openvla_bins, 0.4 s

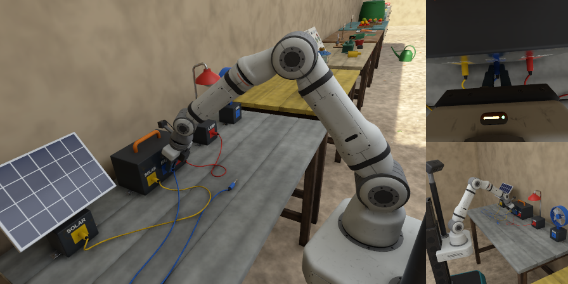R -155 91 996, -33 69 65, 53 -44 73, 12. Base. Camera 581, -8 -88 -46

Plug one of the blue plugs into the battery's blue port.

122 126 131 128 128 128 1 128 128 128
